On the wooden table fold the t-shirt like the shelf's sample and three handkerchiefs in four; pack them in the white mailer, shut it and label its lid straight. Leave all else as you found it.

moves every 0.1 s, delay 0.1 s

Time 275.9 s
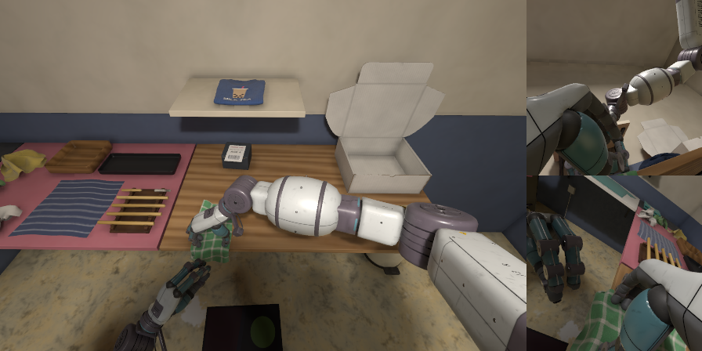C543 R458676358500600500400500506066t522515653i530601655m506601654e587604317 L458676331568512573492599491024t522464653i530420654m506419655e438659190 E500543

R503495499t500498500i500503500m500502500 L501500500t500503500i500497500m500498500
R506487498500501500500t500494500i500507500m500506500 Lt500506500i500494500m500494500
R511479498501505502500t500491500i500510500m500509500 L502500500t500510500i500491500m500491500
R516476496502509504500i500507500 L503500500t500511500i500489500m500489500
R521479495503512506500i500503500 L504501499t500512500i500489500m500489500
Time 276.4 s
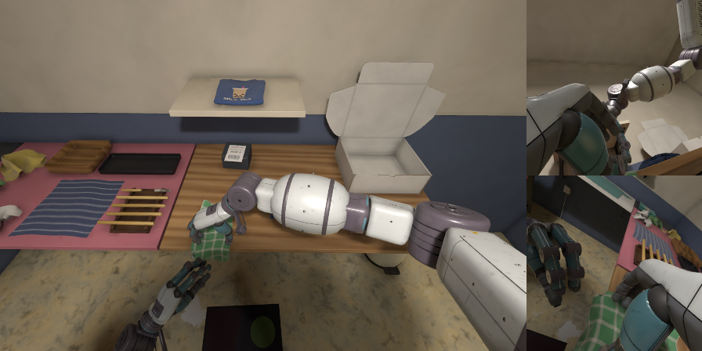C543 R462669357497600502401497513082t521507653i530610655m506609654e595603315 L459676331568512573492599491042t521473653i530411654m506411655e439659190 E500543

R524483494503514507500 L504500499t500512500i500489500m500489500
R525489493504515508500 L504501500t500512500i500489500m500489500
R525489493504516508500 L504500501t500512500i500488500m500489500
R526491492504516508500 L504501500t500511500i500489500m500489500
R527491492504515508500e532515464 L504501500
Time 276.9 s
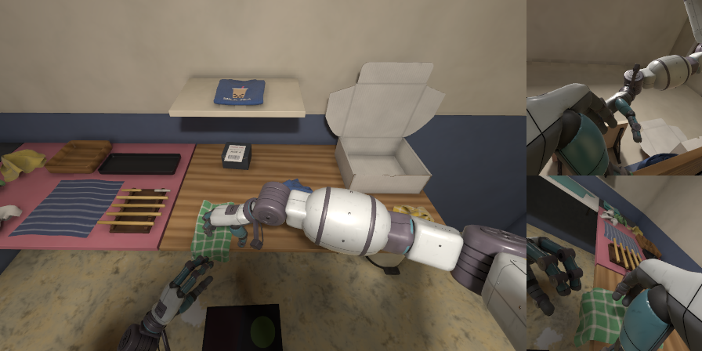C543 R475661354485598511410482539084t521506653i530610655m506611654e614609300 L461676331568512573492599491077t521491653i530393655m506394655e440659190 E500543

R527493492505515507500e529517462 L504501500
R526493492505515507500 L505501500
R526495491504515508500 L506501500
R527496490505515509500 L506501500
R528500489506513510500 L507501500501501499500
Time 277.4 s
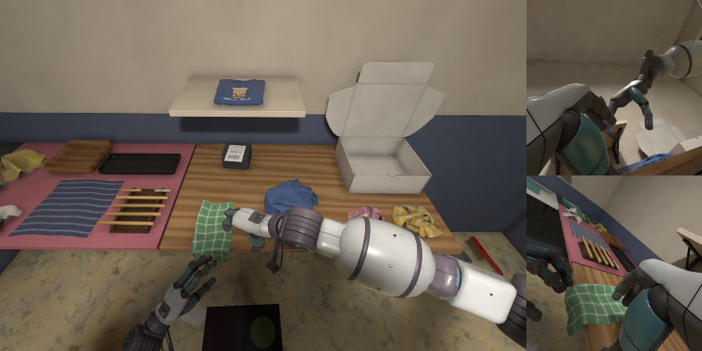C543 R488657350476594524427466559084t521506653i530610655m506611654e627618278 L464676331568512573492599491084t521494653i530390655m506390655e442659190 E500543

R529503488507511512500 L508502500502502499500
R529506488508510513500e519516438 L508502501502503499500e497501507
R529508487508510513500e517512439 L508503501501503499500
R528508486508509512500e513511440 L508503501501503498500
R527509486508509512500e506515437 L509503500501503498500
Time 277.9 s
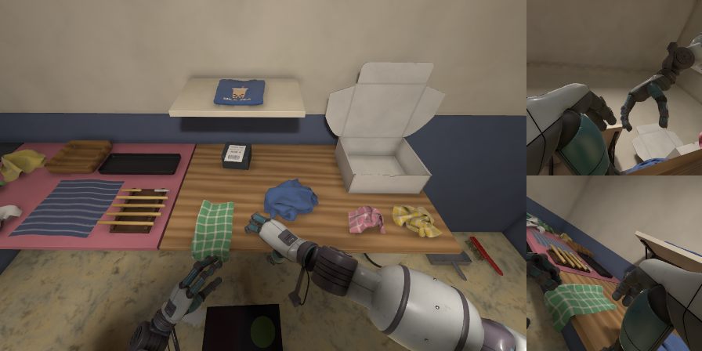C543 R501658345463584539446446565084t521506653i530610655m506611654e635625254 L467677331571509570494600494084t521494653i530390655m506390655e442660192 E500543

R523508487507509512500e496520435 L509502500501503499500
R520508488507508511500e486524433 L508502501501503499500
R518509489507506510500e478525432 L507503501501502499500
R518513489508501508500 L508503500501501499500
R516515489509495506500 L509503500501501500500
